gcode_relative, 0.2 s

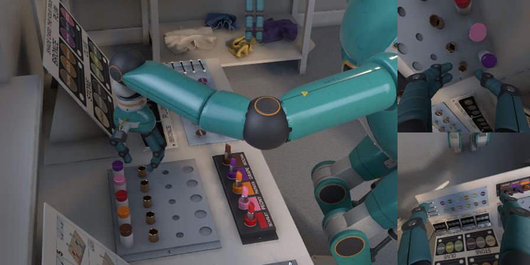R 385 -49 256, 0 0 -100, 0 100 0, 126, tips 0 -75 146, 12 74 147, -12 74 147. L 639 213 49, -4 1 -100, 94 -33 -4, 41, tips 0 29 145, 12 -29 146, -12 -29 146. Camera 518 1133 816, -1 -80 -60, -100 1 0

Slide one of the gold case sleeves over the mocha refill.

T2 G91 G1 X0.1 Y0.0 Z-6.1 A0.0 B0.0 C0.0 S33.9
T2 M100 (thumb) 0.0 -4.8 0.2
T2 M100 (index) 0.0 4.8 0.0
T2 M100 (middle) 0.0 5.5 0.0
